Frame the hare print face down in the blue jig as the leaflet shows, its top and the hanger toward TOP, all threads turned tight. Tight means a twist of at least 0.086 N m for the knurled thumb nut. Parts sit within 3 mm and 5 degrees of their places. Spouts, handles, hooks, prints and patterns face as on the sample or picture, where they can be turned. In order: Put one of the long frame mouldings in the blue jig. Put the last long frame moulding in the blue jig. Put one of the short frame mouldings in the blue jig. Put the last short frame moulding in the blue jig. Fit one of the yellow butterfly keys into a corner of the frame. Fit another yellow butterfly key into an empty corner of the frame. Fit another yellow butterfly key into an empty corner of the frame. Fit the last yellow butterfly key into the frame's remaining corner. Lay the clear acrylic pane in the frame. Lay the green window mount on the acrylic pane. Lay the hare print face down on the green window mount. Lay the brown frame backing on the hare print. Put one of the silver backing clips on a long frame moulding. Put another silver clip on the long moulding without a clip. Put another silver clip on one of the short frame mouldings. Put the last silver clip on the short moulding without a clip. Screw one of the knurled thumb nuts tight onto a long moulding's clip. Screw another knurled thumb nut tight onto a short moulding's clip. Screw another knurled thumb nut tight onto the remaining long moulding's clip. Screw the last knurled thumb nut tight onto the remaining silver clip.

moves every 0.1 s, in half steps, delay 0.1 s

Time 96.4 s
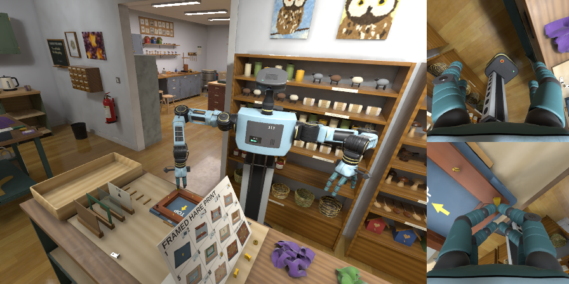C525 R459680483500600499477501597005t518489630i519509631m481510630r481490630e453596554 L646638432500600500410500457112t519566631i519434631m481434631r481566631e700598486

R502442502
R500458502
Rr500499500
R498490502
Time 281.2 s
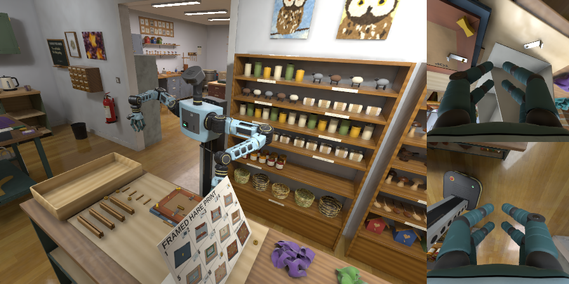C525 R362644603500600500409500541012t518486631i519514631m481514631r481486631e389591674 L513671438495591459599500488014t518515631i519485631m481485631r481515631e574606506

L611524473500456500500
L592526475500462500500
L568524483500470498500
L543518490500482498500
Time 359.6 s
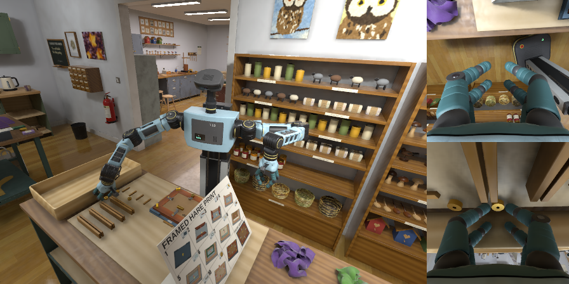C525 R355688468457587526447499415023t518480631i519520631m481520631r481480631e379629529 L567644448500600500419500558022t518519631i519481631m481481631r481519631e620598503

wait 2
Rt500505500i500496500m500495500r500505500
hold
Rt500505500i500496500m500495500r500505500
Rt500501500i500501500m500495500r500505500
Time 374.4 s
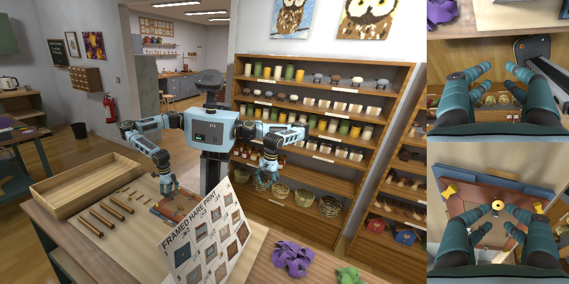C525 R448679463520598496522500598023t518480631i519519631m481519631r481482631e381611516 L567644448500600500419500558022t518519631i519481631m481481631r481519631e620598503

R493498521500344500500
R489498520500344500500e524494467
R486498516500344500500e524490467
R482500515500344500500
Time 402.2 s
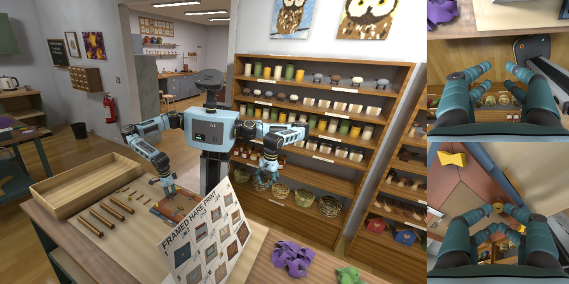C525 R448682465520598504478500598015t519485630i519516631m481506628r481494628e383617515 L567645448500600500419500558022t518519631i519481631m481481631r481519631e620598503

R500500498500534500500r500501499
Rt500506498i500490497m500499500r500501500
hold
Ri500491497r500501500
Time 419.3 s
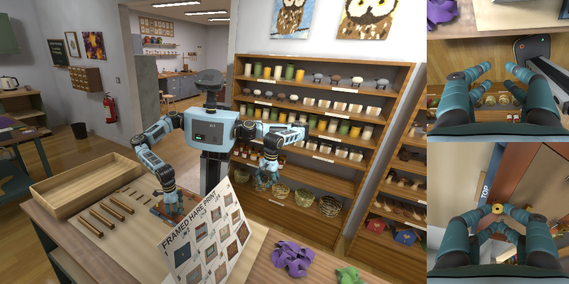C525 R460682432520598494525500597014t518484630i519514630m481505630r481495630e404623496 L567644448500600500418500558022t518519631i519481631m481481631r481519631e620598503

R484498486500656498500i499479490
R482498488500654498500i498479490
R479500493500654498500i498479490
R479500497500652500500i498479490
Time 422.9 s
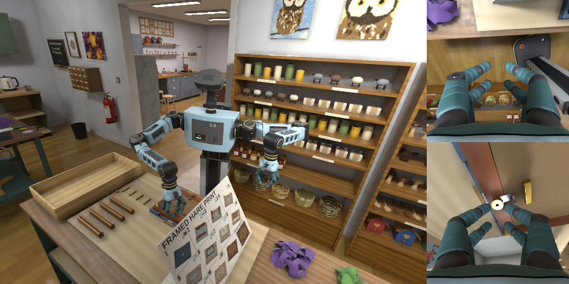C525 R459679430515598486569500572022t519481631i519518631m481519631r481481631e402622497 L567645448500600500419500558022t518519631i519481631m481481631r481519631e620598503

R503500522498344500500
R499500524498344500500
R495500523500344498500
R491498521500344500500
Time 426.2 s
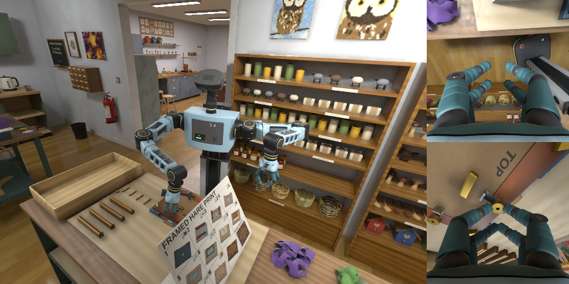C525 R452681433479598500501500400014t519485630i519515630m481505626r481494626e412613489 L567645447500600500419500558022t518519631i519481631m481481631r481519631e620598503

R509500521500656500500i500479491
R513500518500656500500t500513495m500490496r500510496
R516500516500654502500t500512495i500480491m500491496r500509496
R517500510500654502500t500511496i500481492m500492497r500508497
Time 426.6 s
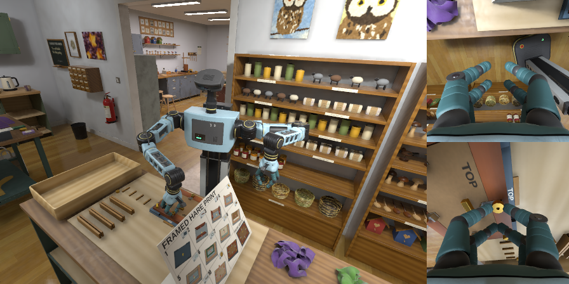C525 R453681437487598516423500436014t519485630i519516630m481505627r481494627e414616489 L567645447500600500419500558022t518519631i519481631m481481631r481519631e620598503

R519500507500654500500i500482493m500493497r500507497
R518500502500656500500t500510496i500483493m500494497r500506497
R518500498500656500500t500509497i500484494m500495498r500505498
R517500494500656500500i500485494
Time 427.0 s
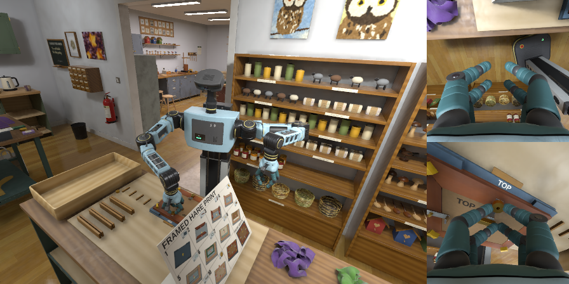C525 R457681438503598520402499518015t519485630i519516630m481506627r481494627e413619490 L567645447500600500419500558022t518519631i519481631m481481631r481519631e620598503

R515500490500656500500m500496498r500504498
R510500486500656498500t500509497i500486495
R508500485500656498500t500508497m500497498r500503498
R502500484500656498500
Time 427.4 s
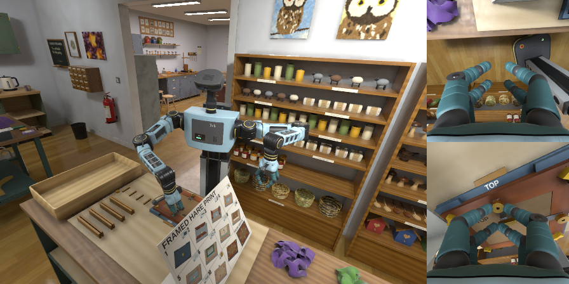C525 R460681436516598512442499581015t518485630i519516630m481506628r481493628e407621493 L567645448500600500419500558022t518519631i519481631m481481631r481519631e620598503

R500500482500656498500r500503499
R494500483500656498500
R490500483500654498500t500509497i499485494m500496498r500505498
R486500486500656498500
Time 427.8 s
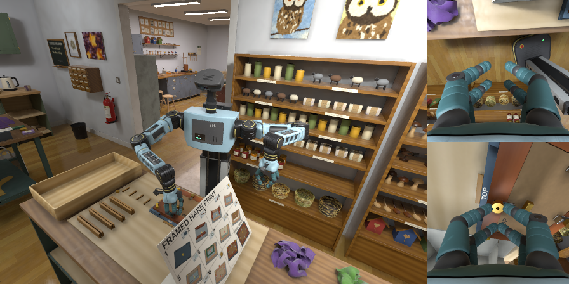C525 R460681432519598493536500593015t518484630i519515630m481506627r481493628e403623496 L567644448500600500418500558022t518519631i519481631m481481631r481519631e620598503

R485500490500656498500
R481500493500656500500
R479502497500652500500
R482502500500634500500
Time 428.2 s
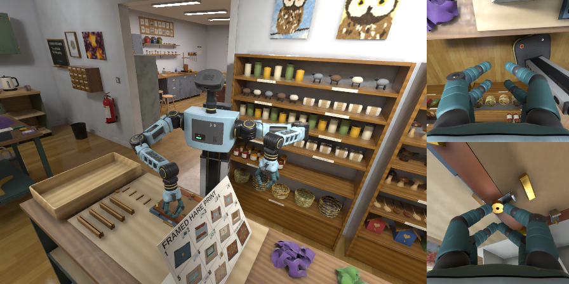C525 R458681430509598481591500542015t518484630i519515630m481506627r481493627e402624497 L567645448500600500419500558022t518519631i519481631m481481631r481519631e620598503

R484500504498608500500
R491500505498570500500i499486494r500504498
hold
R496500503i499486495
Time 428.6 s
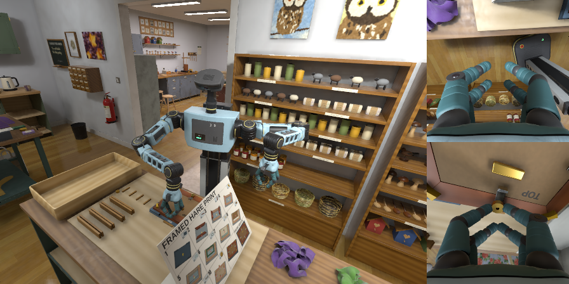C525 R455681429493598480594500467015t518484631i519515630m481506627r481493627e405625496 L567645448500600500419500558022t518519631i519481631m481481631r481519631e620598503

hold
Ri499486495
Ri499486494
Rt500505498i499493497m500498499r500502499
Rt500499500i500499500m500499500r500499500
Rt500498500i500502500m500502500r500498500
Rt500498500i500502500m500503500r500498500
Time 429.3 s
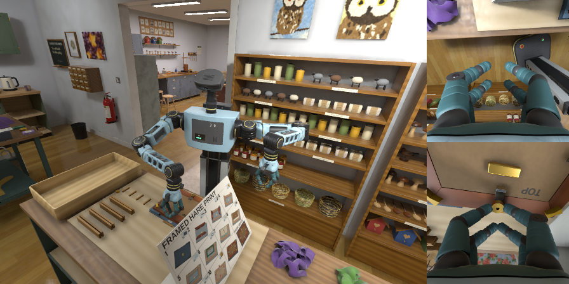C525 R454681429492598480592500462017t518483631i519517631m481507628r481492628e406626496 L567645448500600500418500558022t518519631i519481631m481481631r481519631e620598503

hold
Rt500499500r500499500
Rt500501500
Rt501500500m500505501r500495501
Rm500507502r500493502
Rt500499500m500507502r500493502
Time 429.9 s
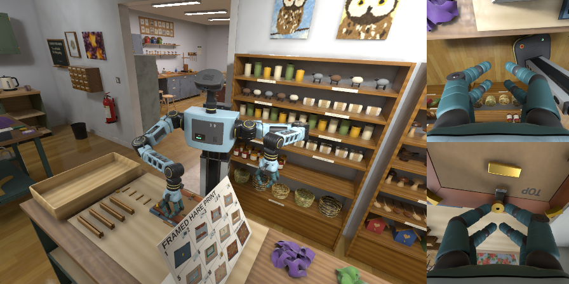C525 R454682429492598480592500462020t518482631i519518630m481509627r481491628e406626496 L567645448500600500419500558022t518519631i519481631m481481631r481519631e620598503

R500494502500486500500m500505502r500495502
R504486499500460500500i500501501m500504502r500496502
R508482499500424500500
R514486500500388500500m500502501
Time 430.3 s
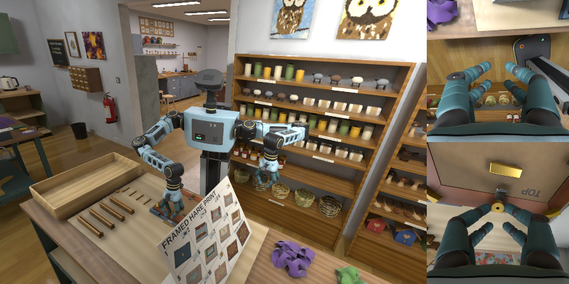C525 R455681429493598480595500468021t518481631i519518631m481517630r481483630e405625496 L567645447500600500419500558022t518519631i519481631m481481631r481519631e620598503

R517494504500364500500
R519498507500350498500r500499500
R516498512500346498500
R514498516500344500500
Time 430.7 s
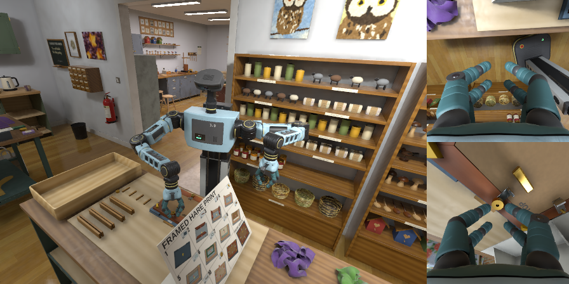C525 R458679429507598481593500536022t518481631i519519631m481518631r481482631e402623497 L567644448500600500419500558022t518519631i519481631m481481631r481519631e620598503

R511498519500344500500
R509498521500344500500
R505498522500344498500
R499500522500344498500
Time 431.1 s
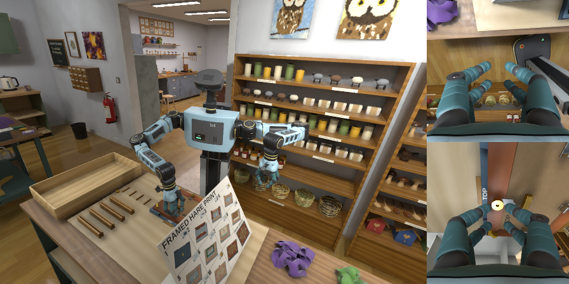C525 R460679432519598494532499595022t518481631i519519631m481518631r481481631e403622496 L567645448500600500419500558022t518519631i519481631m481481631r481519631e620598503

R495500523500344498500
R489500522498344500500
R487498520498344500500
R482498517500344500500
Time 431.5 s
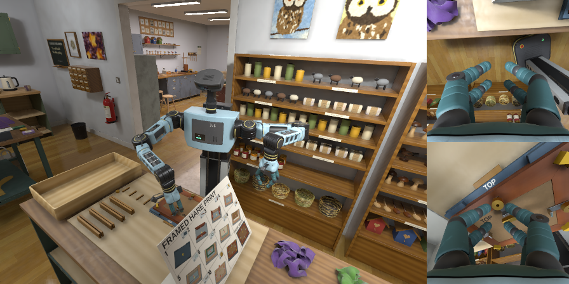C525 R460680436518598512447499585022t518481631i519519631m481519631r481481631e407621493 L567645447500600500419500558022t518519631i519481631m481481631r481519631e620598503

R480498513500344500500
R479498507500346500500
R478498503500344500500
R478498499500346500500
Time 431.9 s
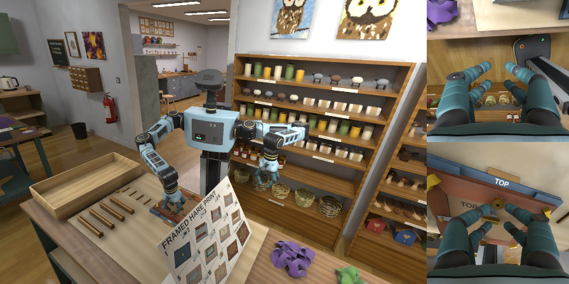C525 R457679438505598520403500524022t518481631i519519631m481519631r481481631e412618490 L567645448500600500419500558022t518519631i519481631m481481631r481519631e620598503

R479498495500344500500
R483498490500344500500
R486498486500344500500
R490500483500344500500
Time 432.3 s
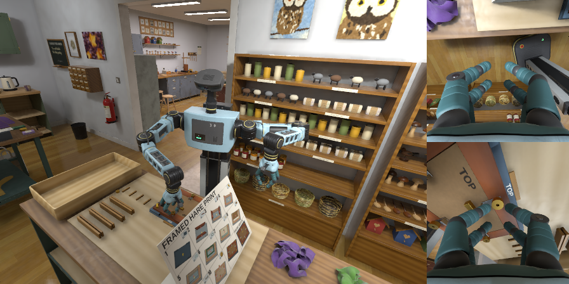C525 R453679437486598515426500432022t518481631i519519631m481519631r481481631e414615489 L567645448500600500419500558022t518519631i519481631m481481631r481519631e620598503

R494500483500346500500
R498504482500346500500
R500506486500356500500
R502506488500378500500
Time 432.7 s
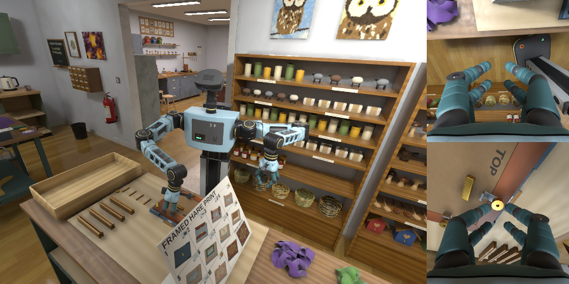C525 R452680433479598499505500400022t518481631i519519631m481519631r481481631e412612489 L567645448500600500419500558022t518519631i519481631m481481631r481519631e620598503

R505506493500412500500
R504504497500450500500
hold
hold
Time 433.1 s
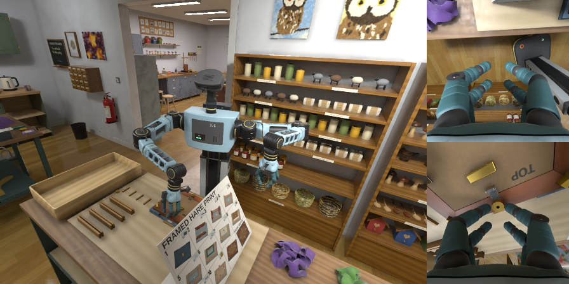C525 R452681431483598488559500419022t518481631i519519631m481519631r481481631e408611491 L567644448500600500419500558022t518519631i519481631m481481631r481519631e620598503

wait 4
R496498503
hold
hold
hold
R500502502t500504500i500495499m500496500r500505500
R500504502498504500500
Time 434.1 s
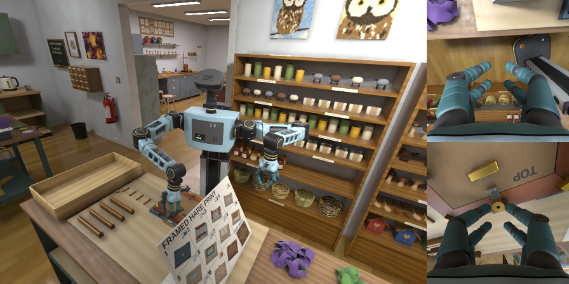C525 R452681431484598487561500421022t518481631i519519631m481519631r481481631e408611491 L567645448500600500419500558022t518519631i519481631m481481631r481519631e620598503

R499504504498526500500i500496500r500504500
R495502509500556500500t500506498i500488496m500490496r500510496
R494502515500596500500t500513494i500478490m500480490r500519490
R494502519500626500500t500515493i500475488m500479489r500521489
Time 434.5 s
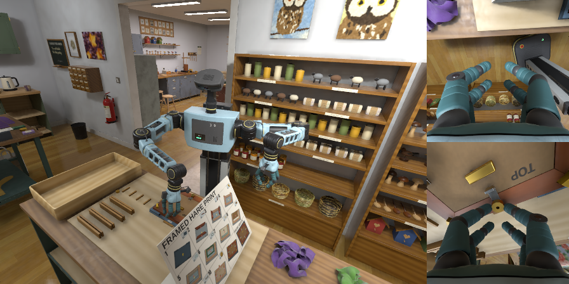C525 R452681431482598489551499414017t518483631i519517631m481514630r481487630e409612490 L567644448500600500419500558022t518519631i519481631m481481631r481519631e620598503

R499500522500644500500t500513494i500479490m500488494r500512494
R503500522500652500500t501513495
R507500521500654500500m500490496r500510496
R511500521500656500500i500480492
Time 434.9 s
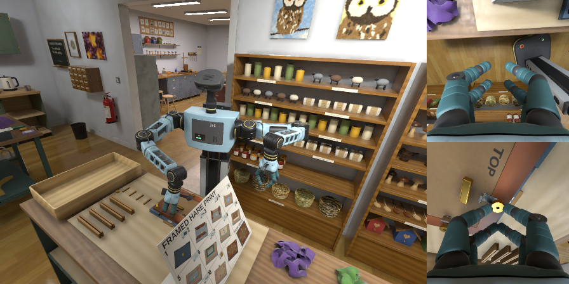C525 R451681434479598502490500401015t518485630i519515630m481506627r481494627e413614489 L567645448500600500419500558022t518519631i519481631m481481631r481519631e620598503

R514500516500656500500
R516500514500656500500
R519500509500656500500t500511496i500481492m500492496r500508496
R519500506500656500500i500482493
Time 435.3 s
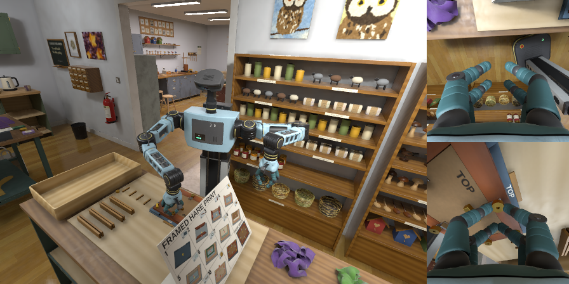C525 R454681437490598518411500454015t519485630i519515631m481506628r481494628e415617489 L567645448500600500419500558022t518519631i519481631m481481631r481519631e620598503

R518500500500656500500t500510497i500483493m500493497r500507497
R518500496500654500500m500494497r500506497
R517500492500654500500t500510497i500484494
R513500488500656500500i500485494m500495498r500505498
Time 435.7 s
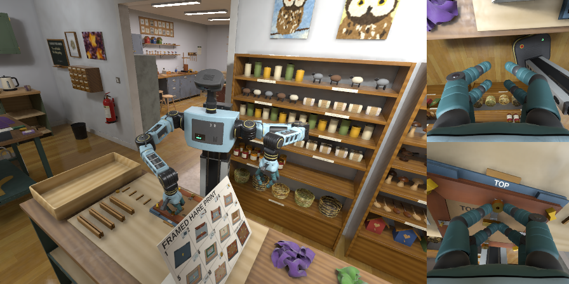C525 R458681437508598519408500539015t519484630i519515631m481506628r481494628e412620491 L567645448500600500419500558022t518519631i519481631m481481631r481519631e620598503

R510500485500656498500t500509497
R506502483500656498500i500486495m500496498r500504498e469520522
R502500482500656498500t500508497i500487495m500497498r500503498e473520522
R498502482500656498500m500497499r500503499
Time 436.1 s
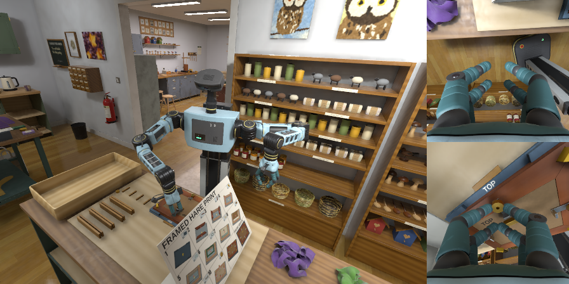C525 R460682435519598506471500596015t518484630i519515631m481506628r481494628e406622494 L567645448500600500418500558022t518519631i519481631m481481631r481519631e620598503

R492500483500656498500t500507498i500488496m500498499r500502499
R488502484500654498500t500508498m500497499r500503499
R484502488500654498500i500487495
R483502490500654500500
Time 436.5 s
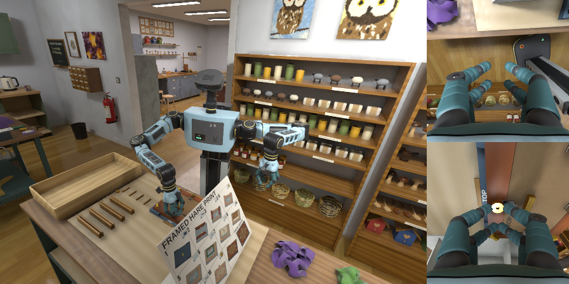C525 R460682431517598489556500583015t518484631i519515631m481507628r481493628e402624497 L567645448500600500419500558022t518519631i519481631m481481631r481519631e620598503

R479502495500656500500t501507497i500488496m500498499r500502499
R479502497500652500500i500489496m500499499r500501499
R480502503500634500500t501506498i500491497
R484500504500608500500i500490496
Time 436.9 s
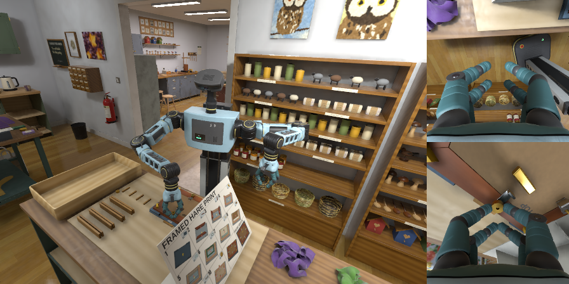C525 R457682429503598480599499511015t518484630i519515631m481507628r481493628e403626497 L567645448500600500419500558022t518519631i519481631m481481631r481519631e620598503

R489500506498570500500t500508497i500487495m500496498r500504498
Rt500509497i500486495m500495498r500505498
hold
Rt500509497m500495498r500505498
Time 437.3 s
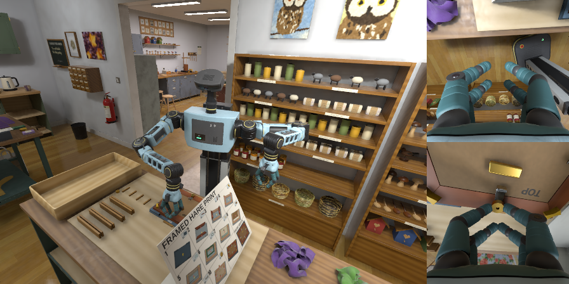C525 R454682429493598480593499463015t518484630i519515631m481506627r481493628e406627496 L567645448500600500419500558022t518519631i519481631m481481631r481519631e620598503

Ri500485494
hold
Rt500504498i500493497m500498499r500502499
Rt501500500i500501500m500501500r500499500
Rt500498500i500502500m500502500r500498500
Rt500497500i500502500m500503500r500497500
Rm500502500r500498500
Rt500499500
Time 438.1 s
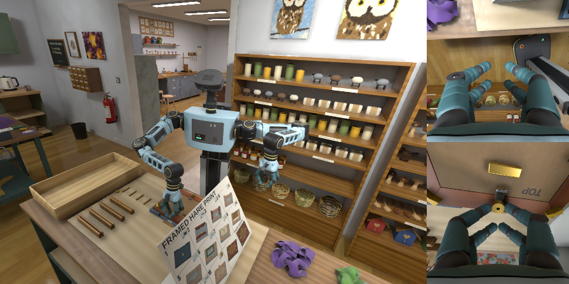C525 R454682429493598480592499462020t518482630i519518631m481509628r481491628e406628496 L567645448500600500419500558022t518519631i519481631m481481631r481519631e620598503

Rt500501500
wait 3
R502494502500486500500
R504486499500460502500
R510482499500424502500m500504501r500496501
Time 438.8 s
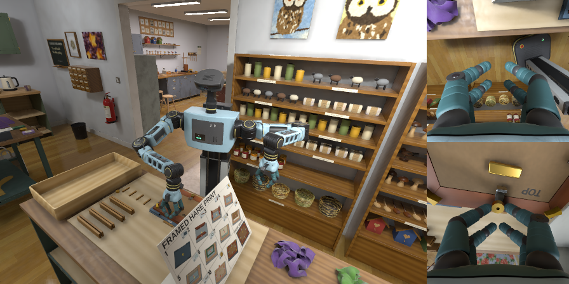C525 R455682429493598480594499465020t518482630i519518631m481509628r481490628e406628496 L567645448500600500419500558022t518519631i519481631m481481631r481519631e620598503

R514486500500388500500
R517492504500364500500m500504501r500496501
R517498510500350500500t500499501m500505502r500495502
R516498512500346500500i500501500m500505502r500495502
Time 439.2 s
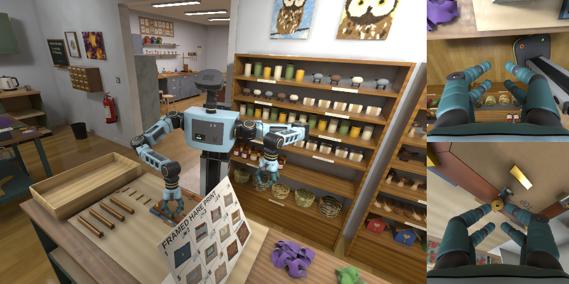C525 R457680429505598480597500526020t518482630i519518631m481513629r481487629e403625497 L567645448500600500419500558022t518519631i519481631m481481631r481519631e620598503

R514498516500346500500m500505502
R511498519500346500500r500497501
R509498521500344500500
R503500522500344500500
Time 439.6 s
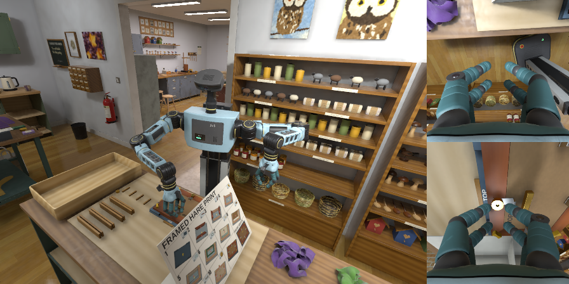C525 R460680432518598492543500590022t518481631i519519631m481518631r481482631e403624497 L567645448500600500419500558022t518519631i519481631m481481631r481519631e620598503

R499500522500344498500
R495498523500344498500m500501500r500499500
R489498522500344498500
R487498520500344500500
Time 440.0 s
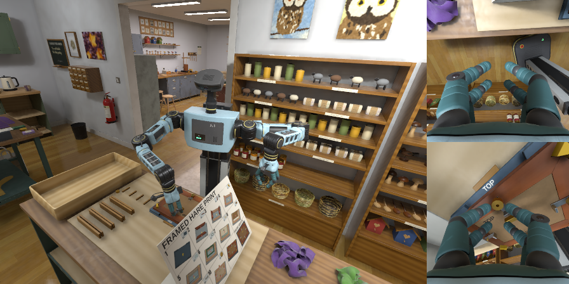C525 R460680435519598509457499590022t518481631i519519631m481519631r481482631e406622494 L567645447500600500419500558022t518519631i519481631m481481631r481519631e620598503

R482498517500344500500
R479498511498344500500
R479498507500344500500
R478498503500344500500
